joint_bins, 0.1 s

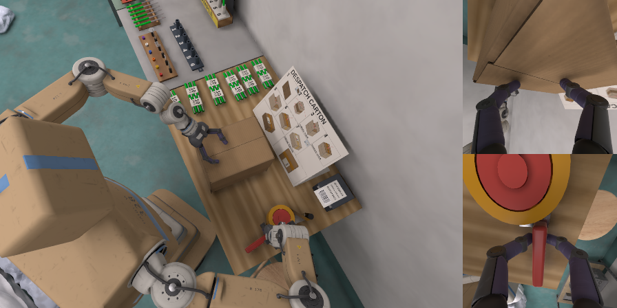R joints 86 68 -123 103 -51 -8 -127, 299 -439 37, 3 6 -100, -37 -93 -7, 15, tips 0 -16 145, 0 15 146. L joints 83 8 -93 86 -39 -6 -4, 426 -108 212, 17 -69 -70, 97 23 0, 65, tips 0 41 146, 0 -41 147. Torso joints 534. Base. Camera 137 -320 1133, 31 17 -94, 58 -81 4

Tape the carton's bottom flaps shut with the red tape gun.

125 135 131 128 138 136 129 0 128 128 128 128 128 128 128 128 128 128 128 128 128 146 128 128 128 128 128 128 128 128 128 128
